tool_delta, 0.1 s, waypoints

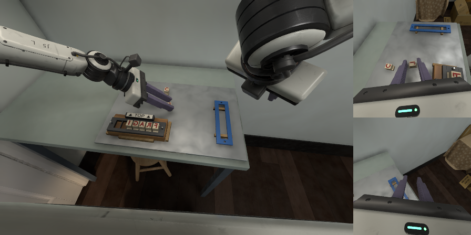R 218 247 265, 49 74 46, 68 0 -73, 35. L -30 404 364, 70 70 13, 18 0 -98, 35. Base. Camera 442, 0 80 59, 100 0 0

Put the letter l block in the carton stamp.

R500500500500499501500 L500500500500500500465
